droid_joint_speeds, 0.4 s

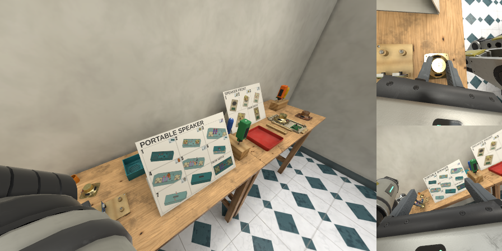R joints -25 40 59 139 -45 73 -26, 264 -243 404, 42 91 -7, 87 -42 -25, 110. L joints -59 -13 56 134 -104 84 -88, 79 322 55, 46 -34 -82, -60 -80 0, 31. Torso joints 467. Base. Head 34 34. Camera 113 50 559, 68 47 -56, 57 -83 0

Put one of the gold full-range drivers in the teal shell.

[0.00, 0.00, 0.00, 0.00, 0.00, 0.00, 0.00, 0.00, 0.43, 0.64, 0.27, 0.04, 0.10, 0.37, 0.74, 0.81, 0.000, 0.000, 0.000, 0.000, 0.00, 0.00]
